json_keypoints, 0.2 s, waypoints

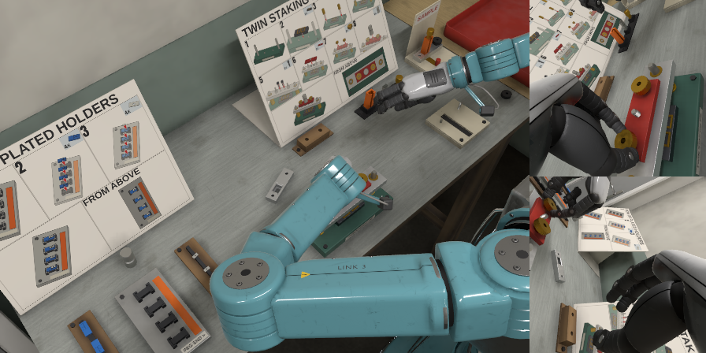R 477 -89 172, 51 18 -84, 32 87 38, 33, tips 15 23 124, 24 71 125, 6 71 125. L 413 129 112, 1 0 -100, -71 70 -1, 9, tips 15 -30 124, 16 -64 125, 7 -44 69. Base. Camera 29 614 1006, 46 -37 -81, -64 -77 -2
{"right": {"points": [415.7, -110.8, 272.7, 468.2, -111.9, 161.6, 485.3, -65.5, 182.1], "thumb": [15.4, 22.6, 124.2], "index": [24.1, 71.2, 125.0], "middle": [6.2, 71.0, 125.1]}, "left": {"points": [411.1, 128.8, 231.6, 402.1, 139.0, 111.5, 423.0, 118.3, 111.8], "thumb": [14.7, -29.7, 123.9], "index": [15.6, -63.8, 125.1], "middle": [6.7, -44.5, 69.2]}, "base": [0.0, 0.0, 0.000]}

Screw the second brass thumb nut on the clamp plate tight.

{"right": {"thumb": [15.3, 22.7, 124.2], "index": [24.7, 71.5, 125.0], "middle": [5.6, 71.8, 125.1]}, "left": {"points": [411.3, 128.8, 231.7, 405.6, 135.7, 111.6, 419.8, 121.6, 111.8], "thumb": [12.9, -41.3, 120.9], "index": [17.6, -52.9, 122.0], "middle": [6.7, -44.5, 68.9]}, "base": [0.2, 0.0, 0.000]}
